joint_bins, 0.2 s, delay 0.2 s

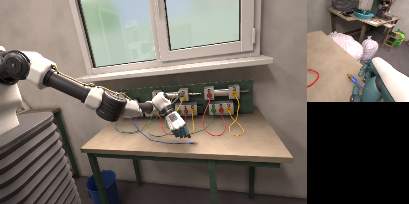R joints -2 55 65 22 -94 161, 197 -746 40, 8 -40 -91, -98 -19 0, 14, tips 17 26 106, 17 68 107, 7 43 74, -10 40 66, -21 39 60. Torso joints 335. Base. Camera -593 -681 478, 95 10 -29, 6 -99 -14

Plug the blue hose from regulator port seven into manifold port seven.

142 120 101 116 142 120 39 128 128 128 128 128 128 128 128 128 128 128 128 128 128 128 128 128 128 128
